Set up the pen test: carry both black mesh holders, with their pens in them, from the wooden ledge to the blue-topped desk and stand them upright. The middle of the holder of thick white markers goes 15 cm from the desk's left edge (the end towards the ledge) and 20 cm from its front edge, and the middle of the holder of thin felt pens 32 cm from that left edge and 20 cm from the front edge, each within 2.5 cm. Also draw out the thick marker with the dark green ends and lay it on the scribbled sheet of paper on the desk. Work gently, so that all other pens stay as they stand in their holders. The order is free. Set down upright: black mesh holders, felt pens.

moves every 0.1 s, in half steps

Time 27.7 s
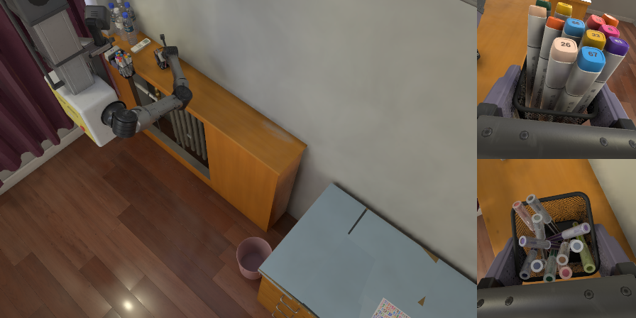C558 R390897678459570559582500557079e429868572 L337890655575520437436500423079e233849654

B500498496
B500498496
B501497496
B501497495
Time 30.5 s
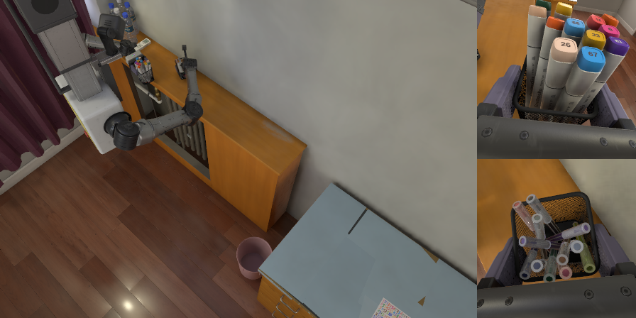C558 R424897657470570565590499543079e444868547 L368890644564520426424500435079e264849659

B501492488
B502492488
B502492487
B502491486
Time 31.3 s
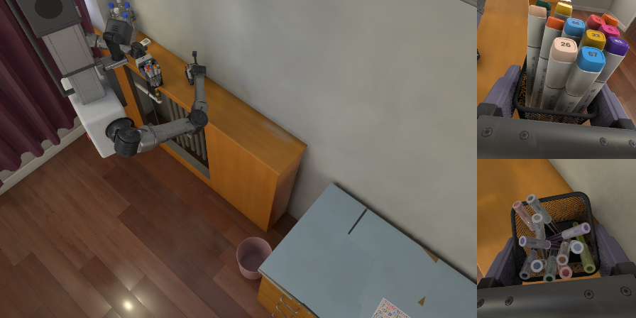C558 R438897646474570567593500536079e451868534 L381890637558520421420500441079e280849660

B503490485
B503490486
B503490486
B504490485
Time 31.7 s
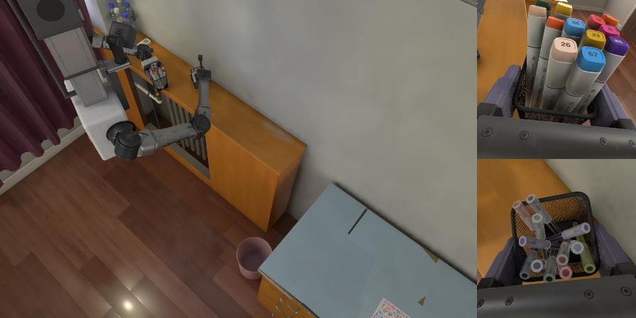C558 R447897638478570568595500532079e454868526 L390890631554520418417500445079e289849659

B504489485
B503489485
B504489484
B505489484
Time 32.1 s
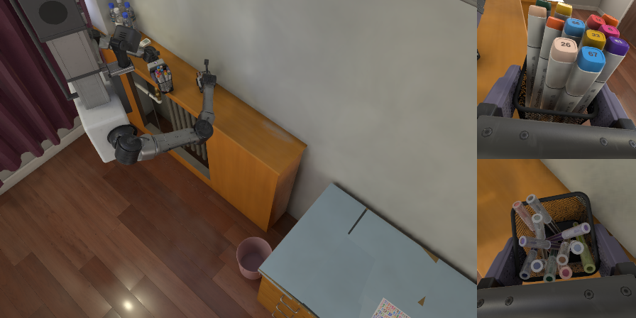C558 R456897630481570569596500527079e458868518 L399890626550520416414500449079e300849659

B505489484
B504489484
B504488484
B505488484
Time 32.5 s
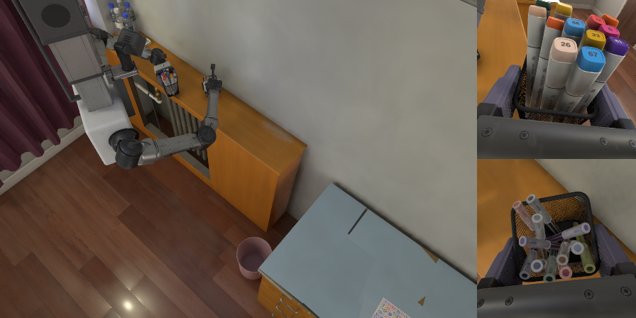C558 R465897622484570570597500523079e462868509 L408890620546520414412500453079e310849657

B506488484
B506488483
B506488483
B506488483
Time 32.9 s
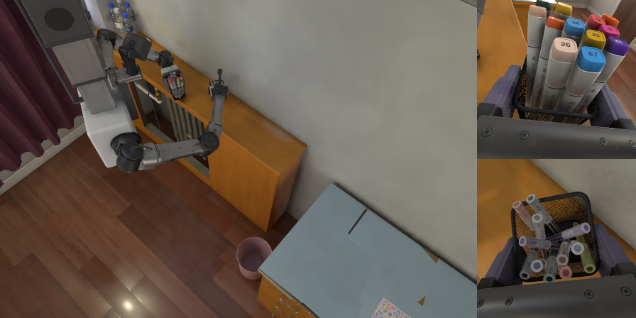C558 R475897613487570571598500518079e466868501 L418890614542520412410500457079e322849656

B506487483
B507487483
B507487483
B507487483
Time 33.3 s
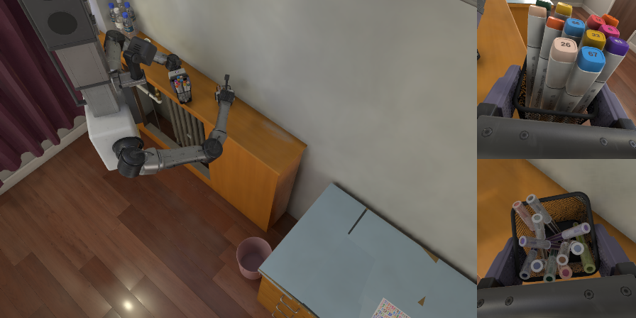C558 R485897603491570571599499513079e470868491 L428890607538520410408500462079e334849654

B508487482
B508487482
B508487482
B508487482
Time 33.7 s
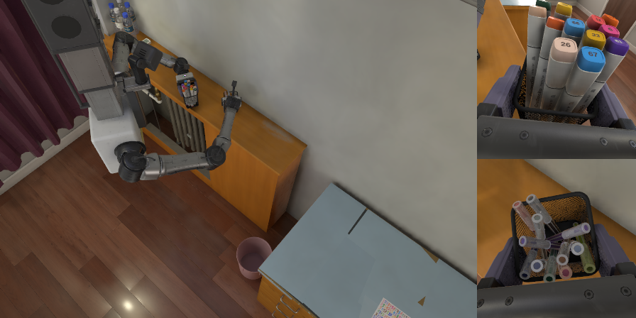C558 R495897592495570572600500508079e474868482 L438890599533520408406500467079e347849651

B508487482
B509487482
B509487482
B509486482
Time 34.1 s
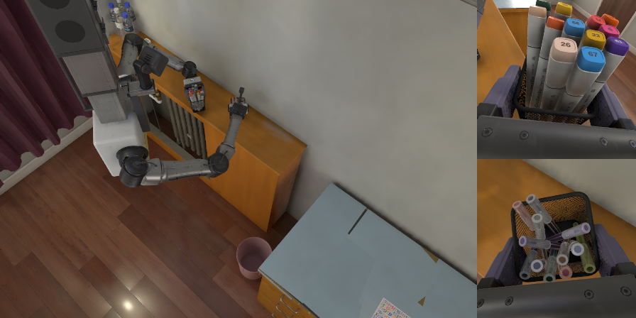C558 R505897581499570572600499502079e478868471 L448890591528520406404500472079e360849647

B510487482
B511487482
B510486481
B510486481
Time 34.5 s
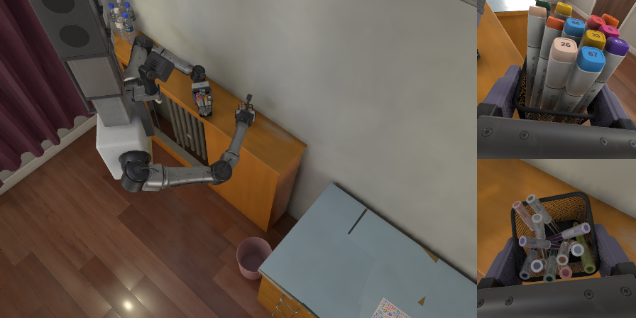C558 R515897569503570572600500497079e482868461 L459890582522520405403500477079e373849643

B511487481
B511487482
B511487482
B512487482
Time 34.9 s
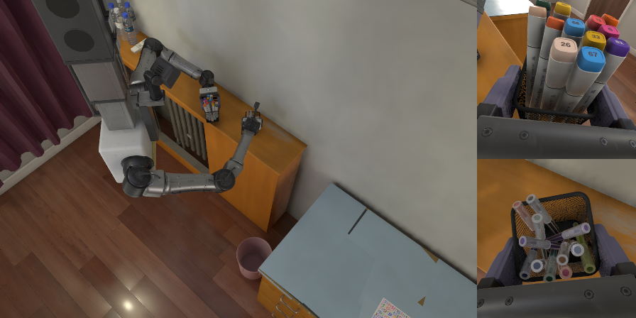C558 R524897556506570571600500491079e486868451 L469890573517520404402500482079e387849639

B512487481
B512487481
B512487481
B512488481
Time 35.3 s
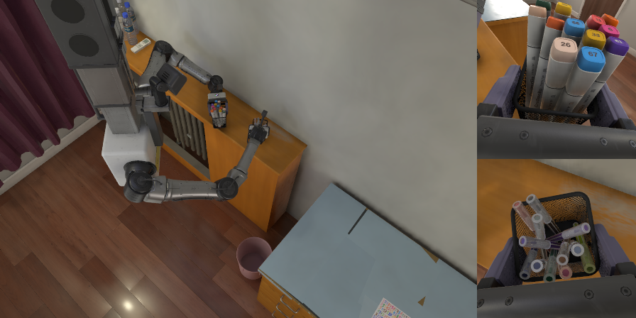C558 R532897545510570571599500487079e489868440 L478890564513520403401500487079e401849633

B513488481
B513488481
B513487482
B513487482
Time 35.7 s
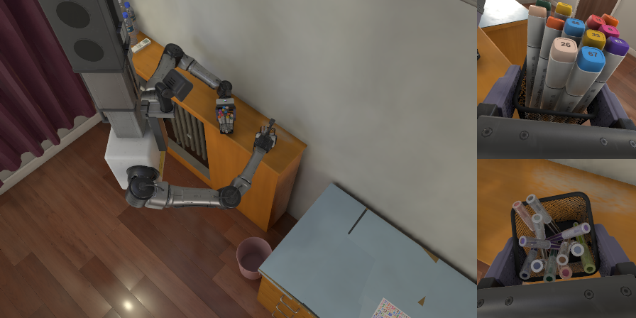C558 R542897531514570570598500480079e492868430 L489890553506520402400500493079e415849628

B514488481
B514489481
B514489481
B514488482
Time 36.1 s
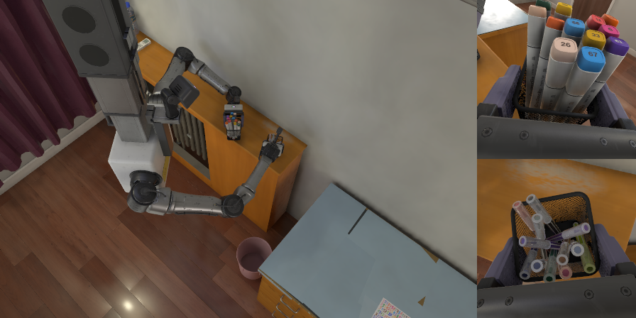C558 R551897518518570569597500475079e495868420 L499890543501520402400500499079e429849621

B514488482
B515489482
B515490481
B514490481
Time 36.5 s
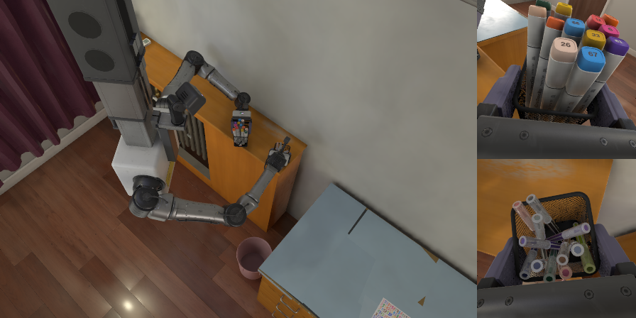C558 R559897505522570568595499470079e498868410 L509890533496520402400500504079e443849615

B514490482
B515490482
B515490482
B515490482
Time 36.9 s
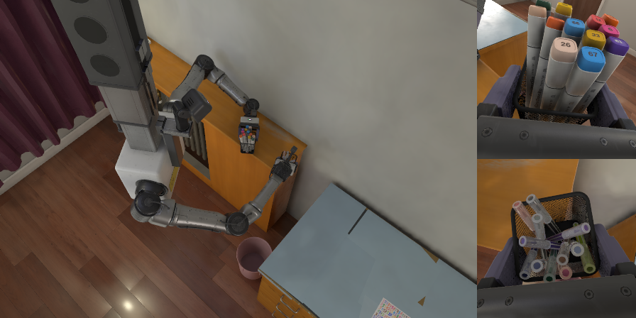C558 R567897491526570567594499465079e501868400 L518890522490520403400500510079e457849608

B515490482
B515491482
B515492482
B515491482
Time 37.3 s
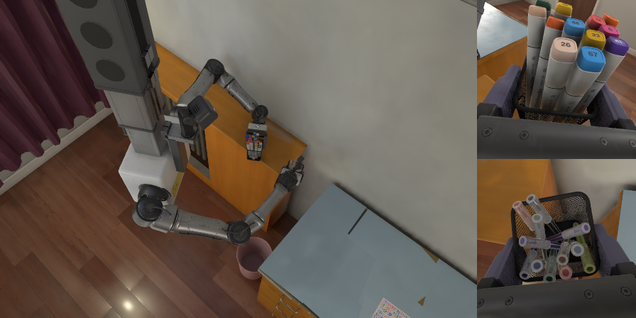C558 R574897478529570566592500460079e503868391 L527890512485520403401500515079e470849600

B515491483
B516492483
B516492483
B515492483
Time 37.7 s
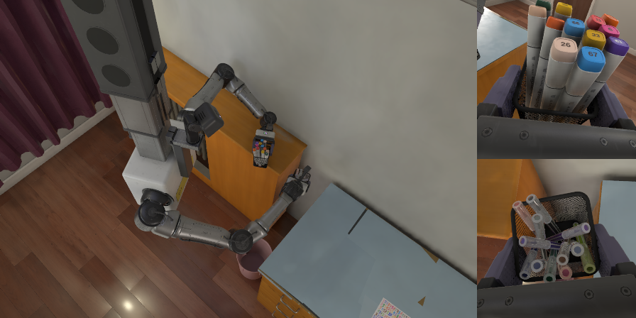C558 R580897466533570564589500455079e505868381 L535890501480520404402500520079e483849592

B515493483
B515493483
B515493483
B515494483
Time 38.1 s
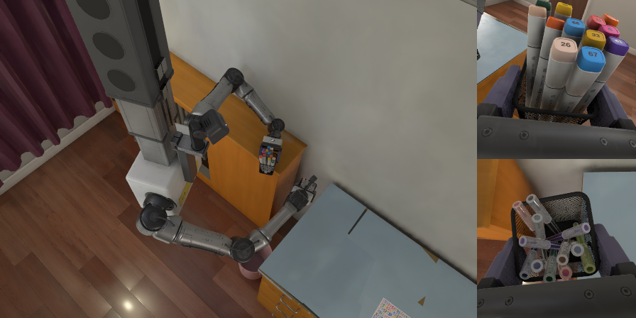C558 R585897455535570563587500451079e507868373 L542890492476520405403500524079e495849585

B515494484
B514494484
B514494484
B514494484
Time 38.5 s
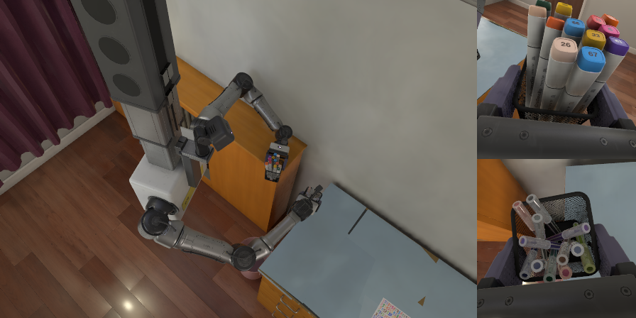C558 R591897441539570561585500447079e508868365 L549890481471520406404500529079e507849577

B515495484
B515495484
B514495485
B514495485
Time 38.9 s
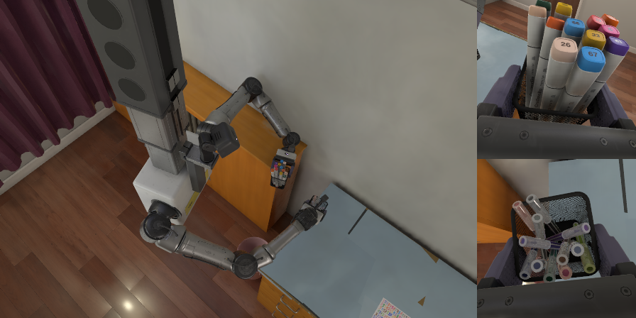C558 R596897430541570559582500443079e509868357 L556890472467520408406500534079e518849569

B513496485
B513496485
B513496486
B514496486
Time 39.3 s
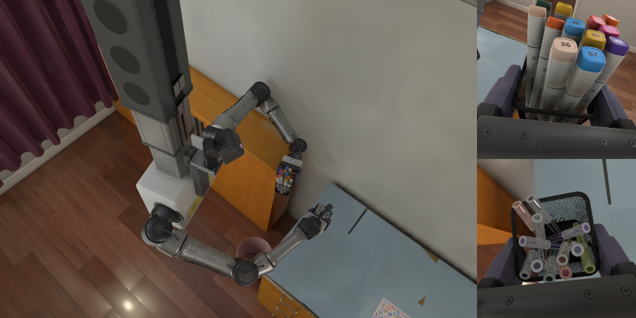C558 R600897420544570557579500439079e510868351 L562890463463520409407500538079e528849562

B514497486
B513497486
B512496486
B512497487
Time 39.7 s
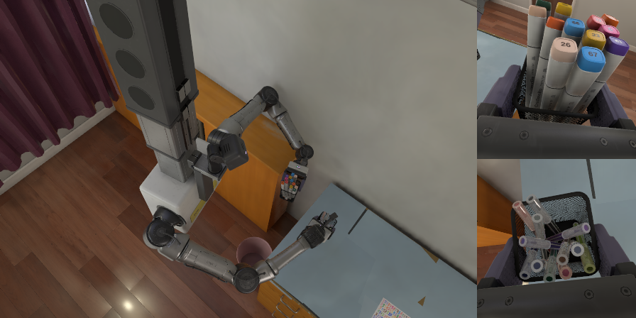C558 R603897409546570555577500436079e511868344 L567890454459520411409500542079e537849555

B512498487
B512497487
B512497487
B512498488
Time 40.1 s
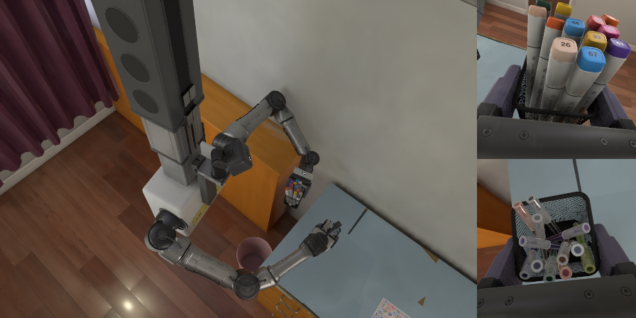C558 R606897400548570553574500433079e511868338 L572890446456520413411500545079e546849548

B511498488
B511498488
B510498488
B510498489
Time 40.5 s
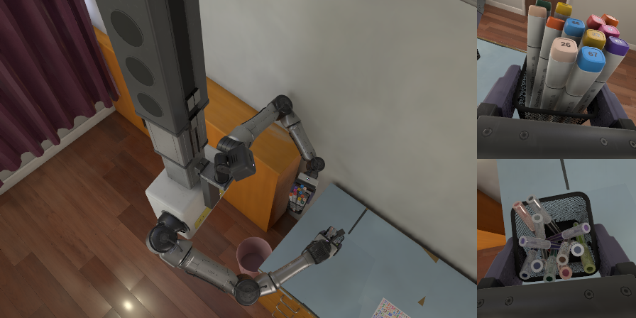C558 R609897392550570551572500431079e512868333 L576890439453520414412500548079e554849541

B510499489
B510499489
B510498489
B510499490
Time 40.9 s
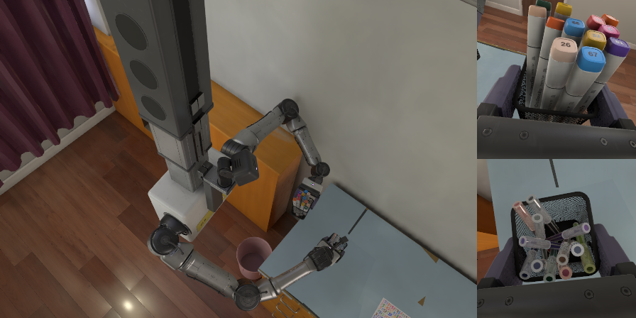C558 R611897384552570550570500428079e512868329 L579890433450520416414500551079e560849535

B509499490
B508499491
B508499491
B508499491
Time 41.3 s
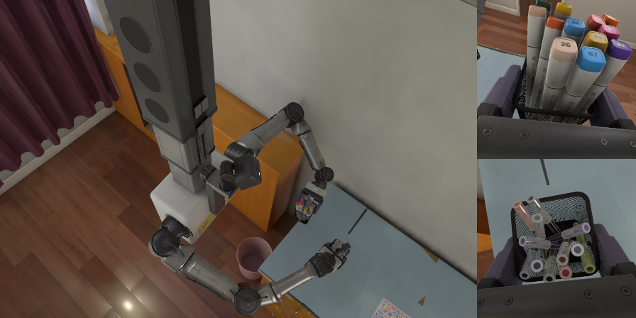C558 R612897379553570549568500427079e512868325 L582890428448520417415500553079e566849530

B508499491
B508500491
B508500492
B507499492
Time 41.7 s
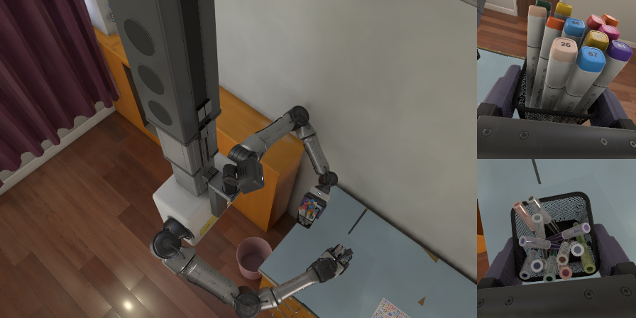C558 R614897372554570547566500425079e512868322 L585890422446520418417500555079e572849525

B507499492
B506500492
B506500493
B506500494
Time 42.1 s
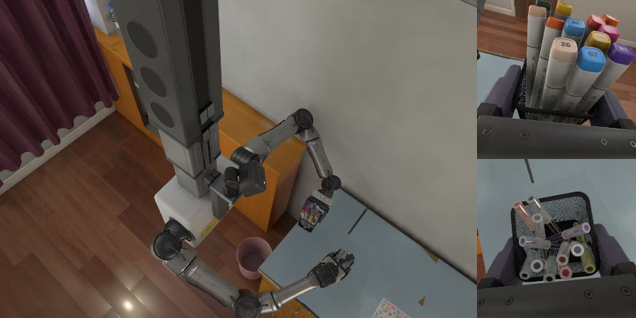C558 R615897367555570546564500423079e512868319 L587890418444520420418500557079e576849521

B506500494
B505500494
B505500494
B505499495
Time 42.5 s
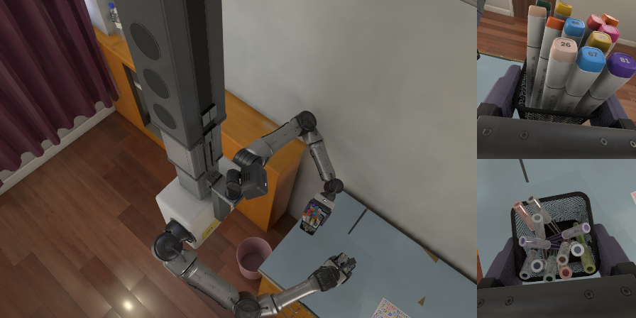C558 R616897363556570545563500422079e512868317 L589890414443520421419500559079e580849518

B505499495
B504500495
B504501495
B503500496
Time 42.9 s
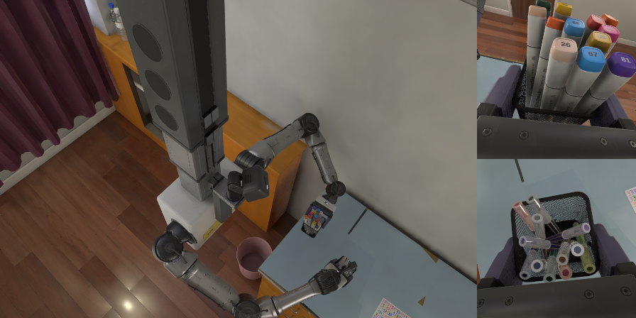C558 R616897360557570544562500421079e512868315 L590890411441520421420500560079e583849515

B503500497
B503500497
B503500497
B502500497
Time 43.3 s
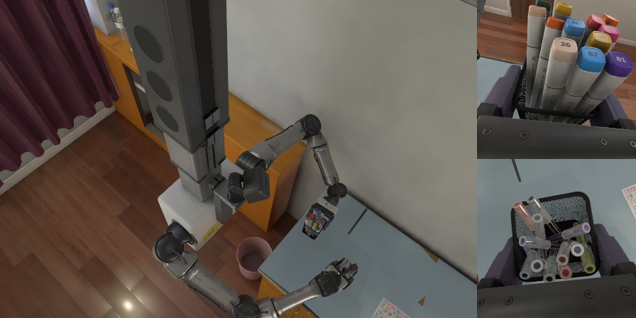C558 R617897358557570544561500421079e512868313 L591890409441520422420500560079e585849513

B502500497
B502500498
B502500498
hold
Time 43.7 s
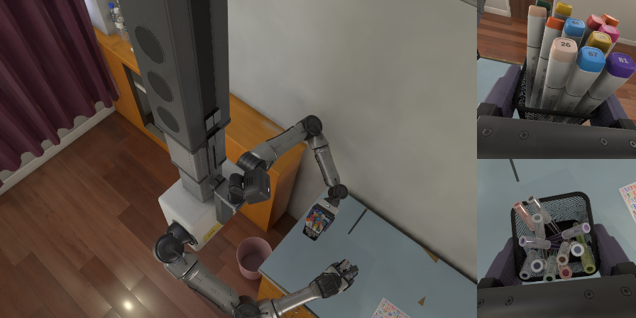C558 R617897356557570543561500420079e512868313 L592890408440520422421500561079e586849511

hold
B501500499
hold
hold
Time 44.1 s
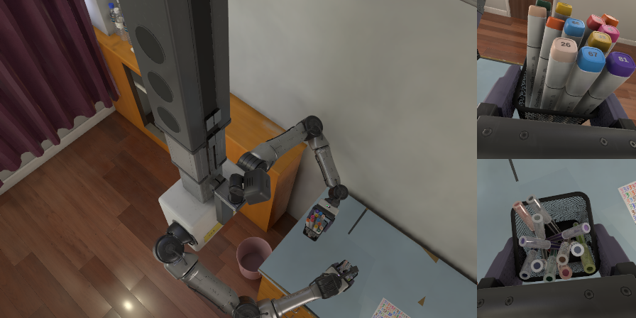C558 R617897356557570543560500420079e512868312 L592890408440520423421500561079e587849511

hold
hold
hold
hold
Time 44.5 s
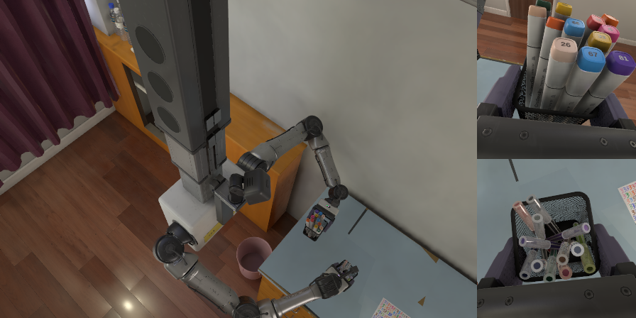C558 R617897356557570543560500420079e512868312 L592890408440520423421500561079e587849511

hold
R500506500e500506500 L500506500e500506500
R500518500e500518500 L500518500e500518500
R500534500e500534500 L500532500e500534500
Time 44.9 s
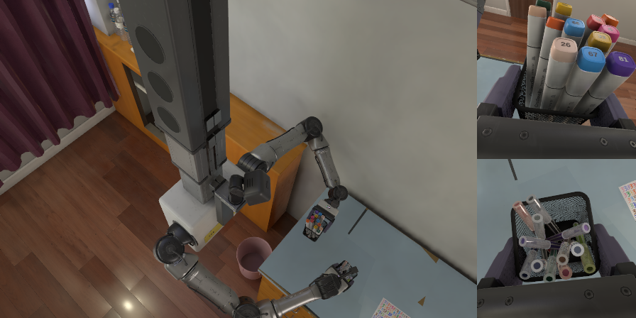C558 R617900356557570543560500420079e512870312 L592893408440520423421500561079e587850511

R500544500e500544500 L500544500e500544500
R500554500e499550501 L500554500e499552499
R500550500e499546501 L500550500e499548499
R500540500e500540500 L500540500e500540500
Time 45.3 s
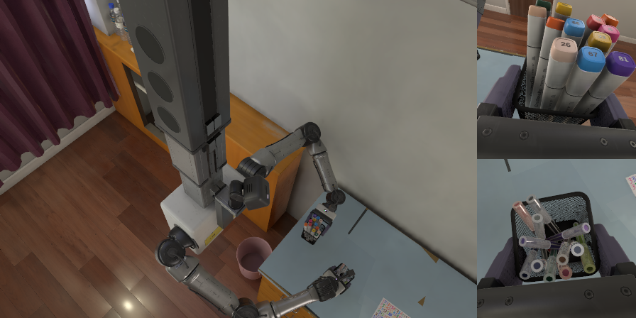C558 R617910356557570543560500420079e512880313 L592903408440520423421500561079e586861511

R501534499e501538499 L503536500e500536500
R501536499e501540499 L503538500e500538500
R500542500e500542500 L500540500e500542500
R500540500e500542500 L500540500e500542500
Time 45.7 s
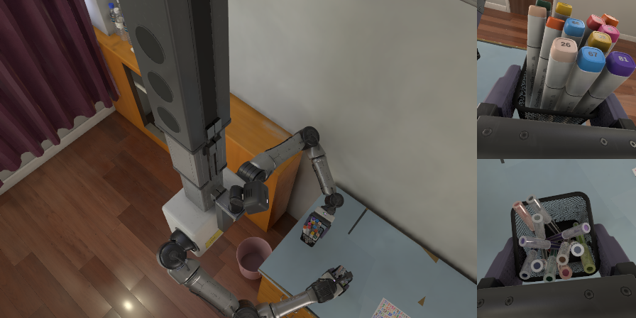C558 R617919356557570543560500420079e512888313 L592912408440520423421500561079e586869511

R500542500e500542500 L500540500e500542500
R501538501e500540500 L501540499e500540500
R500538500e500538500 L500538500e500538500
R500530500e501534499 L501530501e500532503
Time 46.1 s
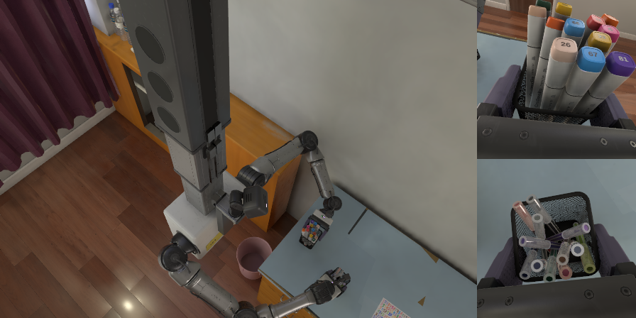C558 R617927356557570543560500420079e512897313 L592920408440520423421500561079e586878510

R501518499e501526496 L501516501e500522503
hold
L501498499
hold
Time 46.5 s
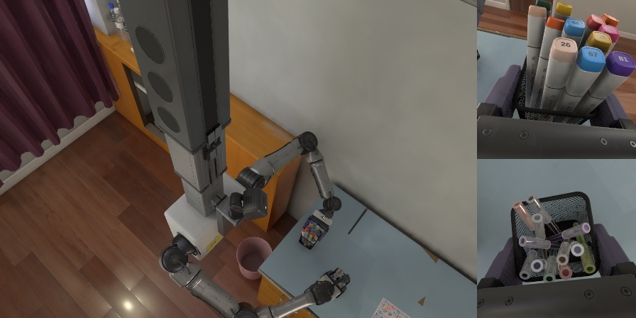C558 R617929356557570543560500420079e512900312 L592922408440520423421500561079e587880511

hold
hold
hold
R501500501
R503502503
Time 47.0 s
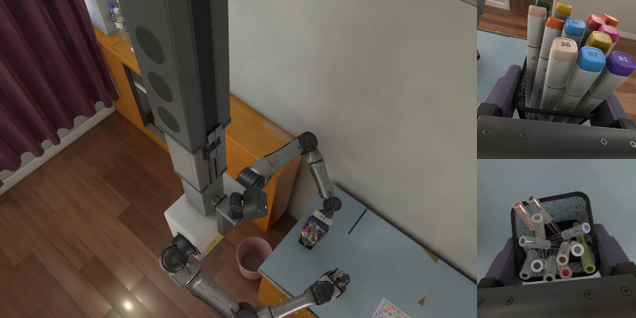C558 R617929356557570543560500420079e512900312 L592922408440520423421500561079e587880511

R506504506
R507506507
R506506508
R506508508
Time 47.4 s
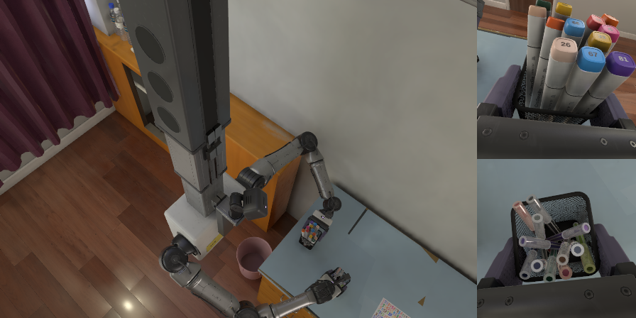C558 R618930357557570543560500420079e513900314 L592922408440520423421500561079e587880511

R506508506
R506510506
R506510506
R504510504
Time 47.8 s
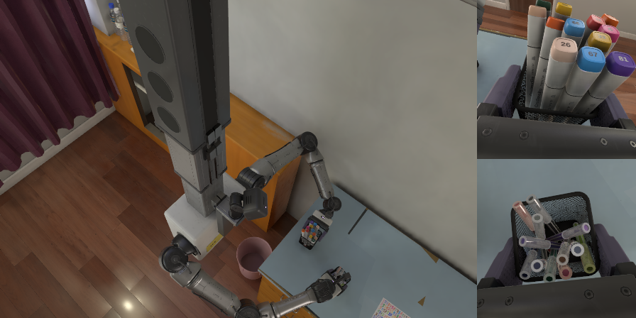C558 R619932359557570543561500420079e514901316 L592922408440520423421500561079e587880511

R503510503
R501510501
R501508501
R501504501
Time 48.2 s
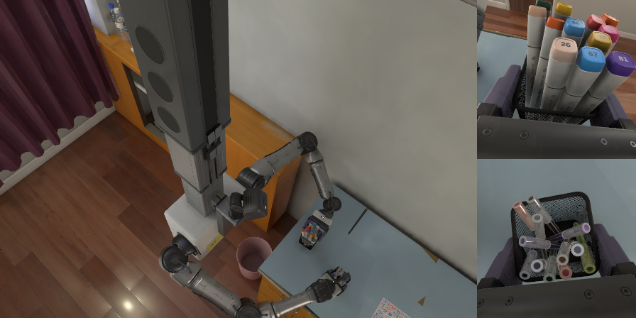C558 R620935359557570543560500420079e514902317 L592922408440520423421500561079e587880511

R501504501500500500515
L501500499
L500500497500498500500
L498500490500496500500
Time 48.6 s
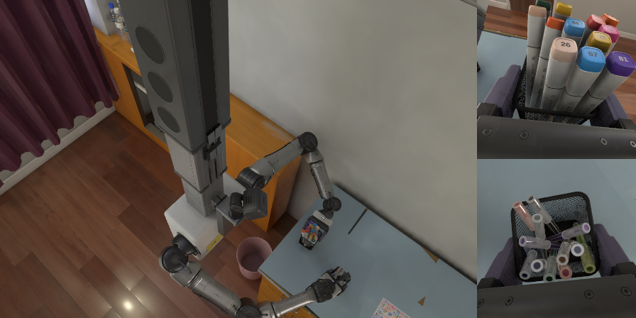C558 R620935359557570543560499420082e514902317 L592922407441521422420500560079e587881511

R499502499 L498502484500494500500
R493488493 L498504476500490500500
R486472486 L498506470500488500500
R474454481501498499500 L496508469500488500500
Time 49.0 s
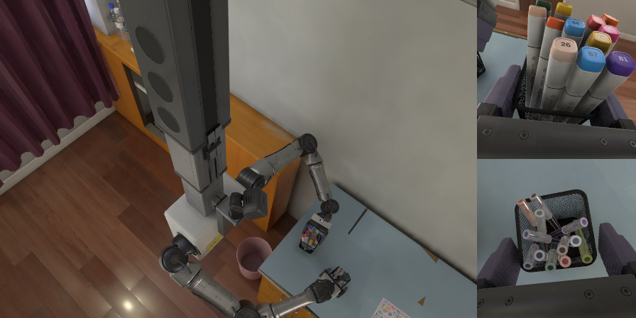C558 R618931357557570543560499420094e513901315 L591924402447521418416500555079e587883510

R466444478503496497491 L496508469499488501500
R456448486508490491500 L496510469500488500500
R453458497514482483482 L496512469500488500500
R455474507519478480500 L495514470500488500500
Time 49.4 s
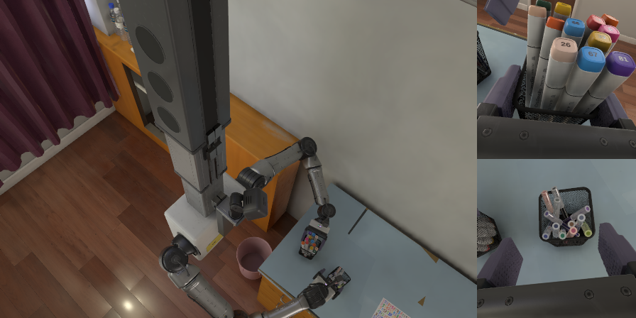C558 R608921355559561553567499426092e506902305 L591926395454521414412500547079e587888508

R459482514521476481474 L496516472500488500500
R462486517521476481500 L498516473500488500500
R464484515522476480481 L498518476500490500500
R462486514524478481500 L498518482500492500500
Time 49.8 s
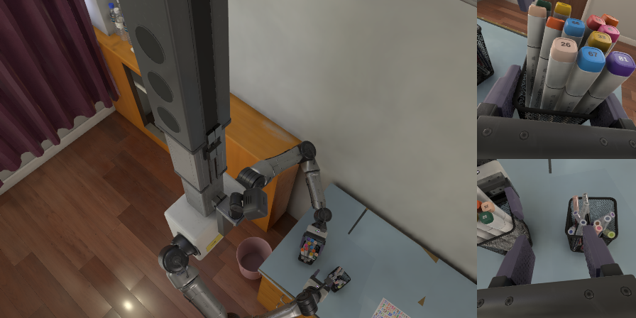C558 R600918358555543571579499439059e498910303 L590930390461521410408500540079e586893506

R461486515524478484490 L498516487500494500500
R461486515525476485500 L500510494
R461484515525476485490 L501506499500498500515
R462484514525478488500
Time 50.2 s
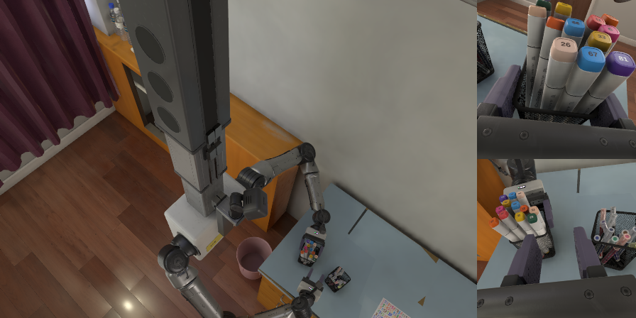C558 R592914361546523586588500453040e492919305 L590932388463521409407500538079e586896505

R464488512524478490485
R475496515518484490500
R488502516511490494500
R496504513
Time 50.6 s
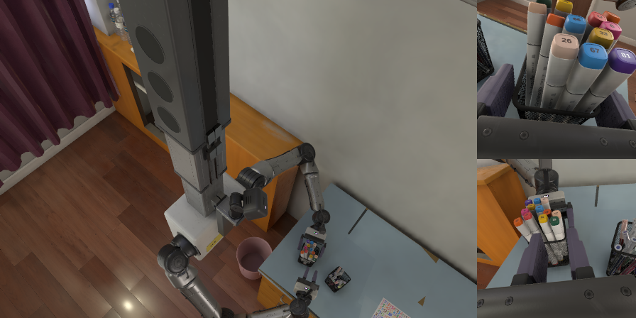C558 R587914364538511592592500462026e490924310 L590932389463521409407500538094e586896505

L503500503
R500500500500500500500 L506498514
L512494531
L521486556
